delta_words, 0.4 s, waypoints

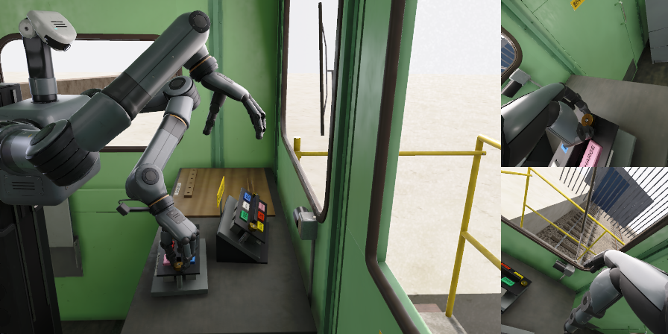R -37 225 947, 0 100 0, 100 0 -6, 96, tips 17 -13 122, 29 106 123, 6 107 125, -18 107 121. L -168 557 928, 0 100 1, -88 0 47, 9, tips 16 -28 123, 25 -63 124, 6 -44 67, -13 -40 59. Base. Camera 639, 0 31 95, 100 -1 0

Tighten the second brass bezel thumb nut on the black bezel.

R down 1 near 1 tipaway 0 L right 1 cw 5 close 9t504491497i499508497m500499497r500497498 B500500500
